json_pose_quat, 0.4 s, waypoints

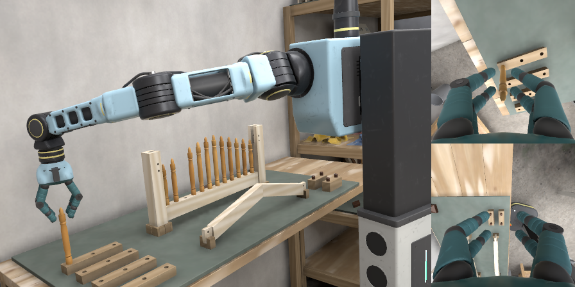R 372 -369 313, 0 0 -100, -97 -26 0, 43, tips 19 -30 131, 19 30 131, -19 30 131, -19 -30 131. L 363 698 163, 0 0 -100, -9 -100 0, 24, tips 19 20 131, 19 -20 131, -19 -21 131, -19 21 131. Base. Camera -686 858 485, 84 -50 -18, -52 -85 -8
{"right": {"position": [0.372, -0.369, 0.313], "rotation": [0.001, 0.792, -0.610, 0.000], "gripper": 0.043, "thumb": [0.019, -0.030, 0.131], "index": [0.019, 0.030, 0.131], "middle": [-0.019, 0.030, 0.131], "ring": [-0.019, -0.030, 0.131]}, "left": {"position": [0.363, 0.698, 0.163], "rotation": [0.002, 0.999, -0.047, 0.000], "gripper": 0.024, "thumb": [0.019, 0.020, 0.131], "index": [0.019, -0.020, 0.131], "middle": [-0.019, -0.021, 0.131], "ring": [-0.019, 0.021, 0.131]}, "base": [0.000, 0.000, 0.000]}

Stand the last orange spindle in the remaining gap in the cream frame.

{"right": {"position": [0.372, -0.370, 0.313], "rotation": [0.001, 0.792, -0.610, -0.003], "gripper": 0.044}, "left": {"position": [0.363, 0.698, 0.161], "gripper": 0.007, "thumb": [0.019, 0.012, 0.131], "index": [0.019, -0.010, 0.131], "middle": [-0.019, -0.013, 0.131], "ring": [-0.019, 0.014, 0.131]}}
